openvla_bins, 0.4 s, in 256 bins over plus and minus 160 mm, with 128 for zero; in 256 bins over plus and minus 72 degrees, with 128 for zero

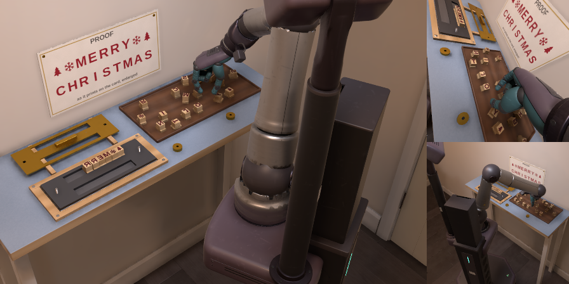R -17 -146 1597, -3 76 65, -100 -8 5, 12, tips 15 28 124, 15 66 125, 7 43 74, -10 40 66, -22 39 59. Base. Camera 1013, 2 -75 -66

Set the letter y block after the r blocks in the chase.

141 124 142 129 139 137 31 128 128 128 128 128 128 128 128 128 128 128 128 128 128 128 128 128 128
